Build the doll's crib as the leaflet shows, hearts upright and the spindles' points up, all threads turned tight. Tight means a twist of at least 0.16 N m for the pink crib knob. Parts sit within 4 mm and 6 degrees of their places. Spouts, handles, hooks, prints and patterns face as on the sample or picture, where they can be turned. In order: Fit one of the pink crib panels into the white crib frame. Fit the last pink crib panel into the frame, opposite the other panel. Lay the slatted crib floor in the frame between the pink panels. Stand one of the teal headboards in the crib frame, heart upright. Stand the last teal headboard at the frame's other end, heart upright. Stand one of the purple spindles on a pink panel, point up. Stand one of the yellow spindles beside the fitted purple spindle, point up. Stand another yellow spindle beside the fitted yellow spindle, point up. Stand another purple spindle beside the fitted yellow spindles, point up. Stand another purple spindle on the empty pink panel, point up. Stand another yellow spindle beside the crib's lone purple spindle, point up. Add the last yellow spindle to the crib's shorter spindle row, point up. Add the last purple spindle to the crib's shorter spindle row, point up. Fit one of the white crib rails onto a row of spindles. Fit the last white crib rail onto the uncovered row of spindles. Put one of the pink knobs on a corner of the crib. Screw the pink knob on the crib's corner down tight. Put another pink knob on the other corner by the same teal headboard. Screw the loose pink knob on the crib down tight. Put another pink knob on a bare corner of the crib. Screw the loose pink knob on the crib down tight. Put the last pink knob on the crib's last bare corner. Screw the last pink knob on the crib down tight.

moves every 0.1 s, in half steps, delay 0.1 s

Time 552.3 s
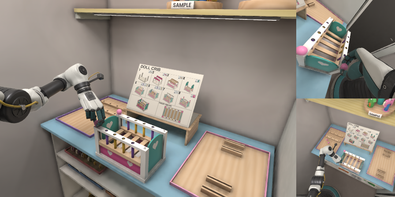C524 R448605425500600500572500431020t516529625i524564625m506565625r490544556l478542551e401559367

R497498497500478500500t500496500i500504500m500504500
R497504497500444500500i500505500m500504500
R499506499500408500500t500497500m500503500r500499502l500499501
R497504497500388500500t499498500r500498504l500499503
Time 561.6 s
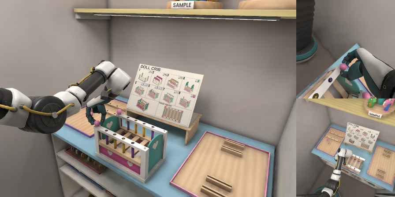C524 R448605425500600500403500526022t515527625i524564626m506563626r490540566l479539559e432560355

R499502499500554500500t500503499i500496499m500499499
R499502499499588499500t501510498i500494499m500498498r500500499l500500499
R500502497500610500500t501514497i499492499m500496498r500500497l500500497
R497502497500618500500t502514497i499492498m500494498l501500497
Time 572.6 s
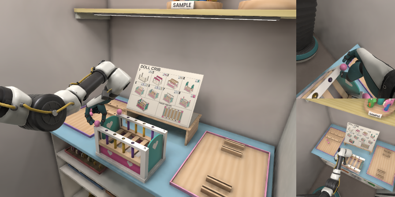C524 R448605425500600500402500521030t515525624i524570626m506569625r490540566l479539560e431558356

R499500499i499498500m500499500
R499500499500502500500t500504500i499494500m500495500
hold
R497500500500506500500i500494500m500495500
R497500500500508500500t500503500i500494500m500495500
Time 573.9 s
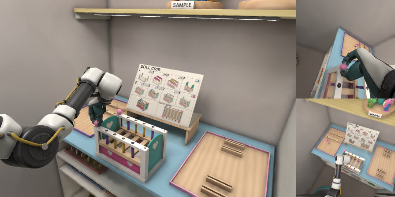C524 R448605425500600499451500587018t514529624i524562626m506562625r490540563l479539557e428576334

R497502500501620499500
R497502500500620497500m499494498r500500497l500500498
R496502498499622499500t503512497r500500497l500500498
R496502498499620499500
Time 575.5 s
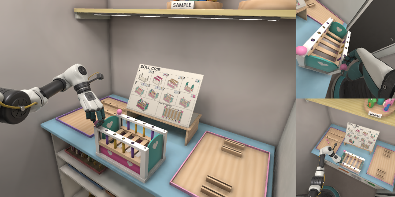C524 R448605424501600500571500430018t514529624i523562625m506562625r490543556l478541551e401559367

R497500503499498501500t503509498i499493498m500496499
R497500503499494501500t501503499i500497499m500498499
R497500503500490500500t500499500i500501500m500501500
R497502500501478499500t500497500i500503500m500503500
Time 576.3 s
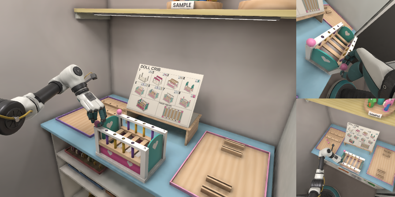C524 R448605425499600500595501468029t514524624i524567626m506567625r490543556l478541551e396571356

R499500496500380497500i500502500m500501500r500498504l500499502
R500502497501380499500t501501500i500501500r500499503l501498506
R500500500500378500500m501502500r500498507
R499502499500380500500r500500504l500499502
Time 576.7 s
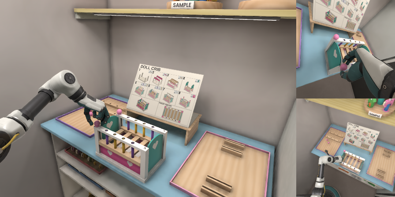C524 R448605425500600500589500546029t514524624i524569626m506568625r490542559l479540555e398581340

R499500499500380500500r500500504l500500502
R497502500501380501500r500500502l500500502
R497500500501380501500r500500502l501499502
R497502500501380501500r500500502l500500502
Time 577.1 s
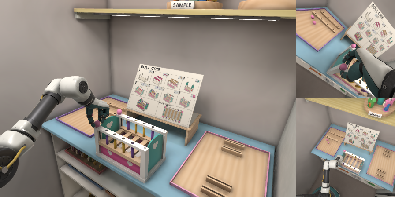C524 R448605425500600500528500596030t515525624i524569626m507569625r490541564l478539558e414582332

R499502499501380501500r500500502
R500502500499378501500r500499501l500500501
R500500500499380501500r500499501
R499498501500380503500
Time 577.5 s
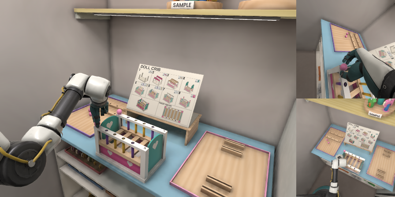C524 R448605425501600500451501587030t515525624i524569626m507569625r490541566l478539560e430573337

R497500500500386503500
R497500500499392501500
R496498498499422501500
hold
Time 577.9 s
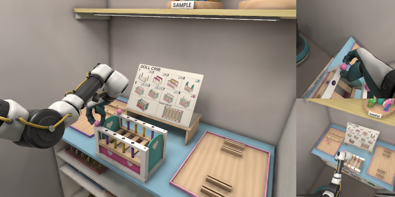C524 R448606425500600500405500530030t515525624i524569626m507569625r490540566l478539560e431560355

R497500497500490500500
hold
hold
Rt500503500i500494499m500495500
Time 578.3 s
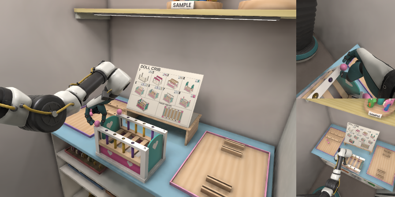C524 R448605425500600500402500521030t515525624i524569626m507569625r490540566l478539560e431559356

R499500499500504500500i500494499
R499500499500506500500t500503500i500495500
R499500499500508500500t500498500i500496500m500495500
R497502500500510500500i500501500m500495500
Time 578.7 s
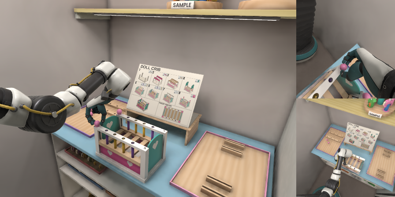C524 R448605425500600500403500524022t515527624i524564625m507565625r490540566l478539560e432559355

R497502500500520500500m500495500
R500502500499554499500t501502500i499499500m500499500
R501502499499588499500t501508499i499495499m499498498r500500498l501500498
R499502496500610500500t501513497i499493498m499496497r500500497l501500497
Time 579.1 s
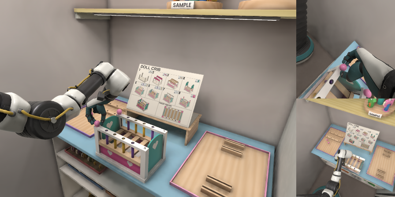C524 R448605425500600499411500546022t515526624i524564625m507562626r490540566l478539560e432566346

R499502496501618499500t501512497i499493498m499495497
R497502497501620499500i499492498m500494498r500500497l501500497
R497502500501620499500r500500497
R497500500500620500500l501501497
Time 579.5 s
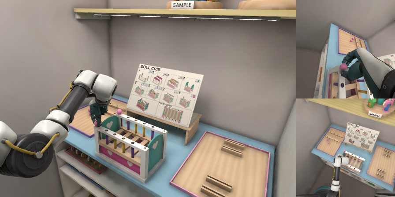C524 R448605425500600499469501595019t514529623i524563625m506562625r490540562l479539556e425578332

R497502500500620500500r500500497
R496502498500622500500
R496502498499622499500r500501497l500500498
R496502498499622499500
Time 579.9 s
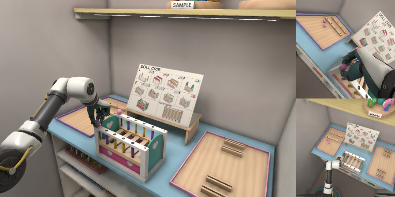C524 R448605425499600500547500588019t514529624i524563625m506562625r490540559l480540554e406583335

R494502500497620497500
R496502501497620497500r499501498l500501499
R496500501499620499500
R496500501499620499500
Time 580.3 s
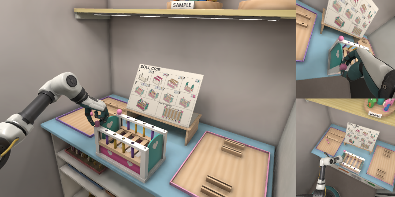C524 R448605424499600500596501527019t513528623i524562625m506562625r490541557l479540552e396577347

R496500501499620499500t505511498r500501499l500501499
R496500501497620500500
R496500501497616500500
R496500498497582500500t508510498m500493497r500501500
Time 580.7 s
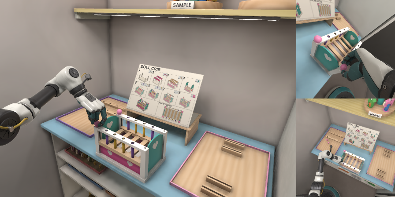C524 R448605425500600501587501451018t512530623i524561625m506563625r490542556l478541551e399563364

R495500497497540500500
R495500497500510500500
Rt509509498m499491497
hold
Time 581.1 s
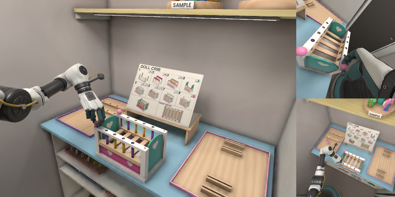C524 R448605425500600500571500429017t512530624i524561625m507563625r490543556l478541551e401558368

hold
R496502498500498500500t505505499i499497499m499496498
R496502498500494500500t500501500i500499500m500500499
R494502500500488500500t500498500i500502500m500502500
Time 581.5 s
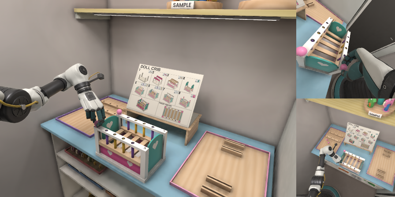C524 R448605425500600500571500430018t512529624i524561625m506563625r490543556l478541551e401559367

R494502500500478500500t500496500i500504500m501504500
R496504498499444501500t500495500i500505500m501504500
R496504498500408500500t500498500i500503500
R497502497500386500500i500502500m500502500
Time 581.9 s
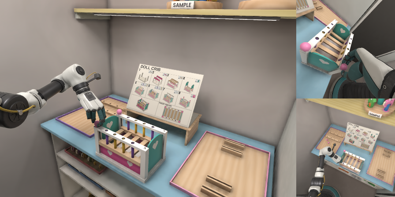C524 R448605425499600500587500451026t512525624i524565625m507568625r490543556l478541551e398567360

R500500497501382499500
R500500497501380499500
R499502499501382499500t501499500i500502500r500498504l501498502
R499500499501380499500t502499500r500499504l500498505
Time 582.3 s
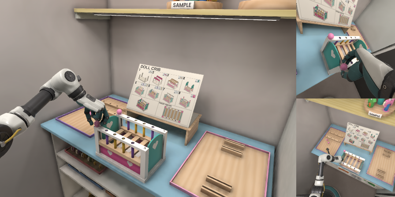C524 R447605425499600500596501527027t512526624i524566625m507569625r490543556l478541551e396579344

R500500500500380500500m499500500r500497504
R500500500500380500500t502499501i499501500r500499505
R499502501500380500500r500499505l500500502
R497502500500380500500
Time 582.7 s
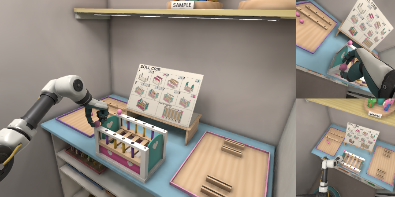C524 R448605425500600499548500588030t514524624i524568625m506569625r490540562l478539556e409583333

R499502499501378501500l501500502
R499500499501380501500r500500502
R499500499500380503500l500500502
R497500500499380501500l500500502
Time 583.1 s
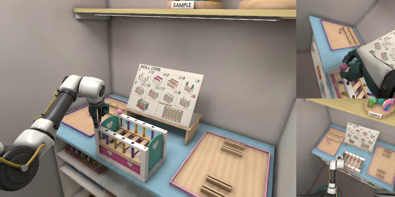C524 R448605425501600500469500595030t514524625i523569625m506569625r490540566l479539558e428576333

R500500500499382501500
R500500500500384503500
R500500500500392503500
R497498500500422503500
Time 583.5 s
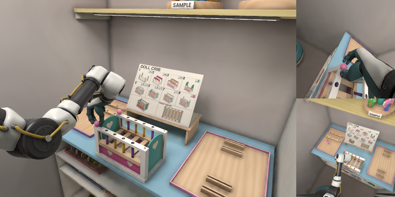C524 R448606425500600500411500546030t514524625i523569625m506569625r490540566l479539559e432563351

R496498498500460500500
hold
hold
hold
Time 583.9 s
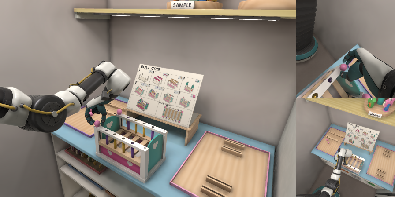C524 R447605425500600500402500521030t514524625i523569625m506569625r490540566l479539559e431559356

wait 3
R499500499
hold
hold
R499502499500502500500t501504500i500499500m500497500
R499502499500504500500t501506500i500496500m500495500
R499500499500506500500t500506500m500495500
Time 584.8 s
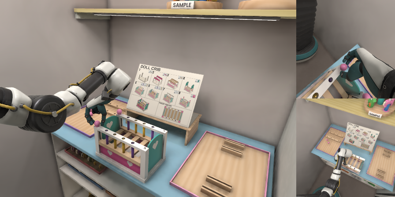C524 R448605424500600500402500522027t515526625i523568625m506568625r490540566l479539559e431559356

R497500500500506500500t500506500i500496500m500495500
R497502500500510500500t500500499i500496501m500499500
R497502500500520500500i500496500
R499504499500554500500t501508498i500499499m500497498r500500499
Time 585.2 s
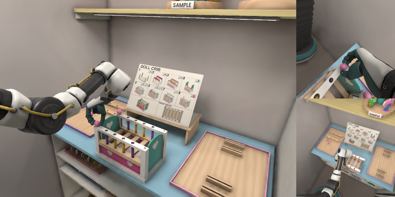C524 R448605425500600500404500527022t515527625i524564626m506564626r490540566l479539559e432561353

R499504499499588499500t501514497i499498498m500494498r500500497l500500497
R497502497500612500500t502515497i499497499l501500497
R496500498500618500500t504513497i499495499m500493498r500500497
R497500500501622499500t507514497i499494499m499492497r500500497l501501498
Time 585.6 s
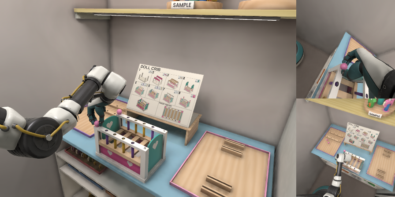C524 R448606424500600499435501576019t510531624i524565625m507565626r490540564l479539557e431573337

R494502500501620499500t509513497i499493498m499491497r500500497l501500498
R494500500501620499500t512513497i498493498m499492497r500500497l500500498
R494500500500618500500t514512497r500500497l500500498
R493500501500582500500t515512497i498492497m500496498l500500498
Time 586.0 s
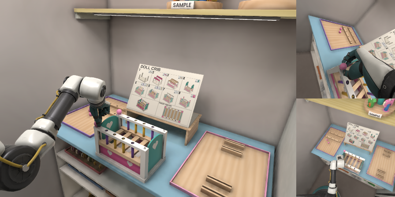C524 R448606424500600500509500600013t507534623i524564625m506559624r490540560l479540555e416582331

R492500499t514510497r500501497l500501498
Rl500501498
hold
R494500502500500500500t510507498i499491497r499501499l500501499
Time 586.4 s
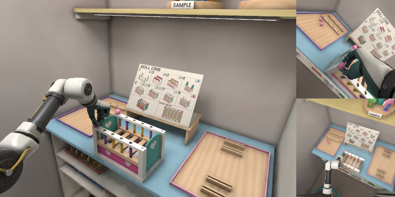C524 R448606424500600500535500594009t513536623i523564625m506556623r491541557l479541552e411583332

Rt508508498i499490497m500499500l500501499
Rr499501499
Rr500501499
R494500502500518500500t507514495i498488496m500497498r500502499
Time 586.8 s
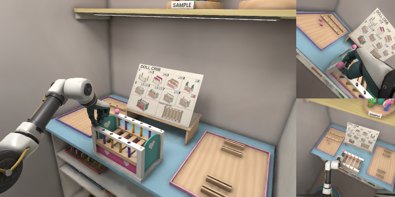C524 R448606424500600500535500594008t515536623i524563625m506556623r490541557l478542551e411583332

R494500502500554500500t507520492i498486495m500495497
R494500502500568500500t502522491i498489497m500495498
R491500502500546500500t502519492i499491498m500496499
Rt501513494i499493498
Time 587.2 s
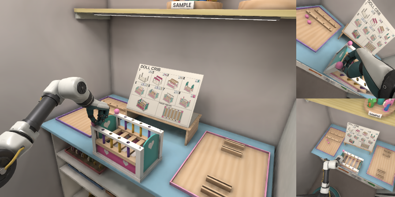C524 R448605424500600501562499578000t516547620i523557623m506552621r490543556l478542551e403583335

R496502501t502512495i499492498m500495499
R496502501497500500500t502513494
R496502501t499493505i501505502m500501504r500497510l501497509
Rt498494504m500501503
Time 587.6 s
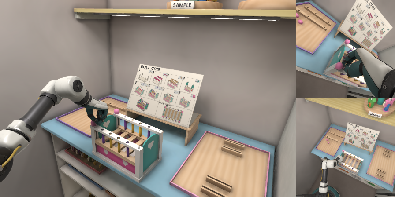C524 R448605424500600501565500576000t517548620i523556624m506552622r490543556l478542551e402583336

Rm500499503
Rt499496502m500498501r500500502l500500502
R496506496t499491503i500504500m501503501r500500501
R495504494t499482502i500508500m501514500
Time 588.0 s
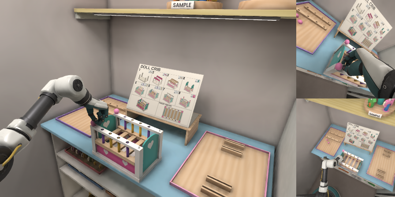C524 R448605425500600501565500576000t516546623i524561626m506552626r490540565l479539560e403583336

R496504493t499476501i500511500m500522501
R496502496t500478500m500518500
R498500494t500488500
Rt500495500
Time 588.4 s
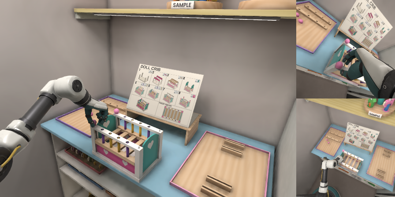C524 R447605423500600500565500576035t515522625i524572626m507572626r490540566l479539559e402583335

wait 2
R499502499
R497502500t500501500
R491502505500504500500
R485502510500510500500
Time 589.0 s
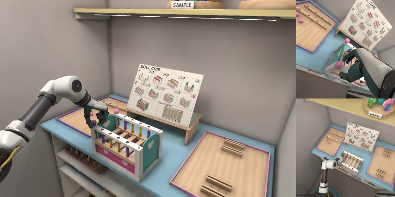C524 R447605423500600500565500576038t515520625i524573626m507573626r490540566l479539559e402583335

R481500514500512500500
R479500516500514500500
R485500513500518500500
R488502508500522500500
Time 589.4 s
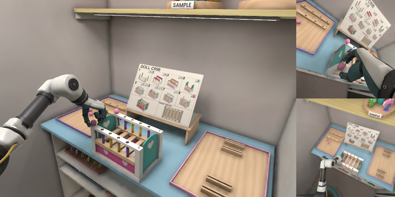C524 R444605426500600500571500570038t515521625i524573626m507573626r490540566l479539559e397582339

R493502504499528499500
R496502501500536500500
R499502501500540500500
R497502500500540500500
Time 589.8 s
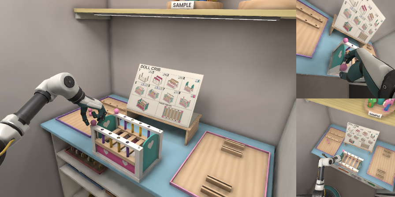C524 R443605426500600500584500554038t515521625i524573626m507573626r490540566l479539559e394580342

R497500500499540499500
R499500499499540499500
R499502499500540500500
R499502501501538499500
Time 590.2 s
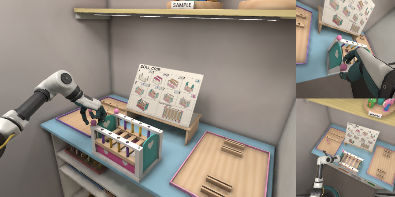C524 R443605427500600500596500529038t515521625i524573626m507573626r490540566l479539559e392577347

R497502500500530500500
R499502499500522500500
R499502499500512500500
hold
